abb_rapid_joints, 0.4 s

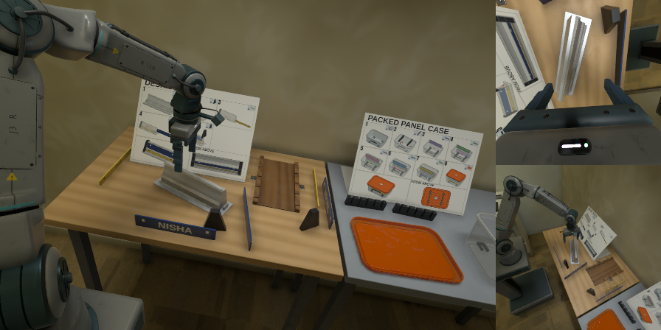R joints -30 35 -59 102 34 63 53, 537 -105 1013, -1 1 -100, -100 7 1, 100. Torso joints 521. Camera -141 -299 1496, 82 2 -57, 12 -98 14
MoveAbsJ [-30.2,35.4,-59.1,102.1,33.8,63.3,53.0], vmax, fine, tool0;
g_MoveTo 100.0;
Set_torso [520.7];

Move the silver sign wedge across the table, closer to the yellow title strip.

MoveAbsJ [-31.1,43.6,-58.3,96.7,41.1,64.0,71.6], vmax, fine, tool0;
